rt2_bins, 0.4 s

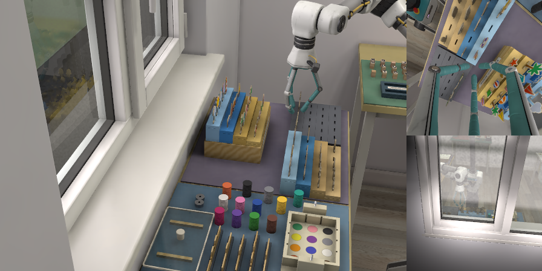R 621 -30 131, 1 2 -100, 100 10 1, 27, tips 0 -20 199, 17 10 200, -17 10 200. Base. Camera 453 1395 937, 26 -80 -54, -95 -31 0

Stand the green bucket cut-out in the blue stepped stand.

0 133 73 89 127 128 128 215 128 128 128 128 128 128 128 128 128 128 128 128
